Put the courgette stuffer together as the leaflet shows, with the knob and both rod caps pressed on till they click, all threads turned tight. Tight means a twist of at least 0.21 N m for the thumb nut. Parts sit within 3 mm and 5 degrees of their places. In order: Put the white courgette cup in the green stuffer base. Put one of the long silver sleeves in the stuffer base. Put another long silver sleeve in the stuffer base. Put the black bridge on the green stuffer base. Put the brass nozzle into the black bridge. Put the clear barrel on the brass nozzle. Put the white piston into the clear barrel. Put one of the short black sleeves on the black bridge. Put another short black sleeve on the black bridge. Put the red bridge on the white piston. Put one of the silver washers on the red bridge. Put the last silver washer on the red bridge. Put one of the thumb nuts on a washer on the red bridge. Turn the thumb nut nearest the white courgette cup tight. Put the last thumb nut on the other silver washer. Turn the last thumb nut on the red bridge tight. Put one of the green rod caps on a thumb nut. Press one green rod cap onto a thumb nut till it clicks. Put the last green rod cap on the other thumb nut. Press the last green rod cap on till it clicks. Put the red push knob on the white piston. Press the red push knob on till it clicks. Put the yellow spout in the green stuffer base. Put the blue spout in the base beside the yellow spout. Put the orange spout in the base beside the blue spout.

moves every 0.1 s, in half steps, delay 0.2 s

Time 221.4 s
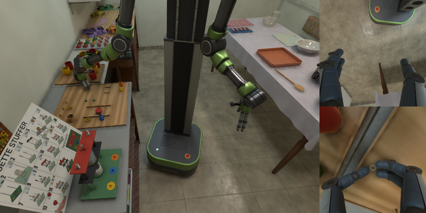C545 R356701505499600500569501428012t500485629i512514631m488513631e444605482 L611697419500600500525500597126t500575645i512426647m488426647e565606468

Rt500505500i500495500m500495500
Ri500495500m500495500
Rt500499500i500500499m500499499
Rt500500499i500499498
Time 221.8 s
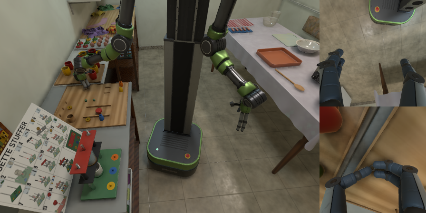C545 R356701505499600500569501428002t500489629i512508631m488508631e444605482 L611697419500600500525500597126t500575645i512426647m488426647e565606468

Rm500499498
Rt500502500i500499500m500498499
hold
hold
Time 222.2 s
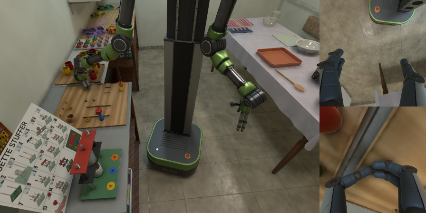C545 R357702505500600500569501428002t500489628i512508630m488508631e444605482 L611698419500600500525500597126t500575645i512426647m488426647e565606468

R504482496
R507462488500498498500
R514440463500490500500
R526430436500482500500
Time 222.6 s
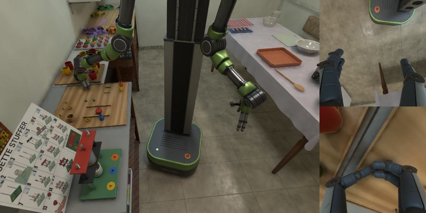C545 R357701505500600500569500428001t500489629i512508631m488507631e445605482 L611697419500600500525500597126t500575645i512426647m488426647e565606468

R536428406498476500500
R543428389498472500500
R546434379498472500500
R546438373500472500500
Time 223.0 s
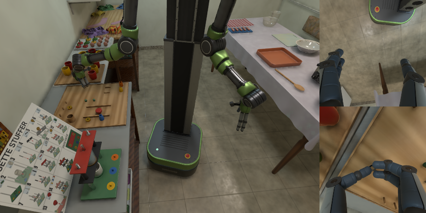C545 R360691496500600500575500433001t500489630i512508631m488507631e454607480 L611697419500600500525500597126t500575645i512426647m488426647e565606468

R546442373500470500500
R548444371498470500500
R548446371498470500500
R548448371498472498500
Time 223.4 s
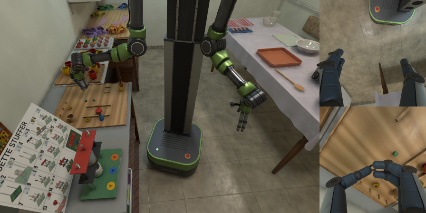C545 R367681476499600501584501446001t500489630i512508631m488507631e465608479 L611697419500600500525500597126t500575645i512426647m488426647e565606468

R548448371498472498500
R547448369498472500500
R547450369498470500500
R547452369498470500500
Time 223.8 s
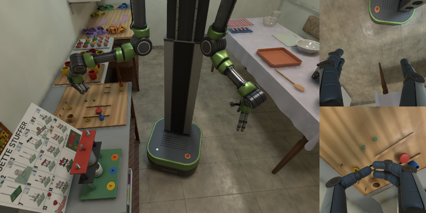C545 R375672455500600501592501461001t500489630i512508631m488507631e470608480 L611698419500600500525500597126t500575645i512426647m488426647e565606468

R547452367498470498500
R547452367498472498500
R549452367500472500500
R549452367500472500500
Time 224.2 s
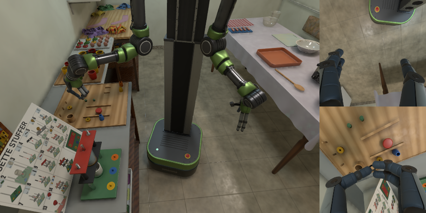C545 R382664433499600500597501476001t500489630i512508631m488507631e469608480 L611698419500600500525500597126t500575645i512426647m488426647e565606468

R549452367498470500500
R549454369498470498500
R549454369498470498500
R549454369498472498500
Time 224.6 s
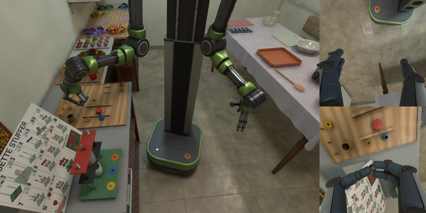C545 R390657411499600501600501492001t500489630i512508631m488507631e464608474 L611698419500600500525500597126t500575645i512426647m488426647e565606468

R549456367498472500500
R549456367498472500500
R549456367500470500500
R551458369500470500500
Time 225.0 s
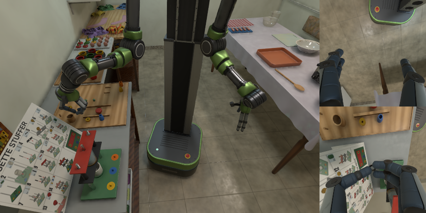C545 R397649389500600500600500509001t500489630i512508631m488507631e459606464 L611698419500600500525500597126t500575645i512426647m488426647e565606468

R551458369500470500500
R551460367498472500500
R549460367498472500500
R549462367498472500500
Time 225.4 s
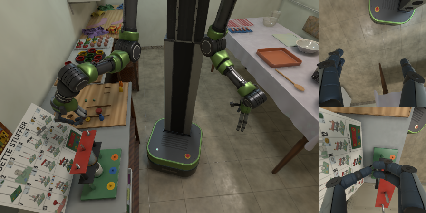C545 R405643367499600501597501525001t500489630i512508631m488507631e456602450 L611698419500600500525500597126t500575645i512426647m488426647e565606468

R549466367498470500500
R549470367498472500500
R548480373498472500500
R543490387498476500500
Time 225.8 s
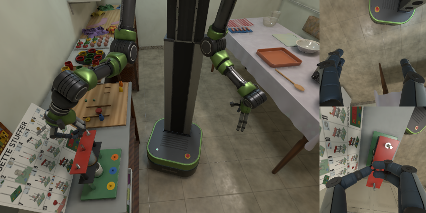C545 R413637345499600500591501540001t500489630i512508631m488507631e455595434 L611698419500600500525500597126t500575645i512426647m488426647e565606469

R531510418498482500500
R519524453498488500500
R509524481
hold
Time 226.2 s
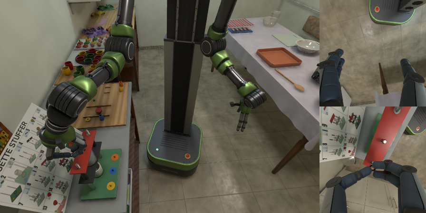C545 R420635326499600500585501553001t500489630i512508631m488507631e455585419 L611698419500600500525500597126t500575645i512426647m488426647e565606469

R500504502
hold
hold
R500500502
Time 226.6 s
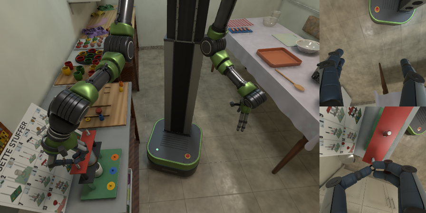C545 R421639323499600500583501555001t500489630i512508631m488507631e455584418 L611698419500600500525500597126t500575645i512426647m488426647e565606469

R500504502
R502512502
R502518502502500500500
R502518504
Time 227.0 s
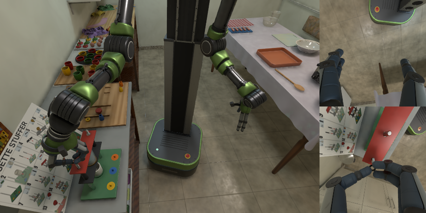C545 R421639323499600499583501555001t500489630i512508631m488507631e455584418 L611698419500600500525500597126t500575645i512426647m488426647e565606469

R500516502
R500514502
R500510502
R500506502
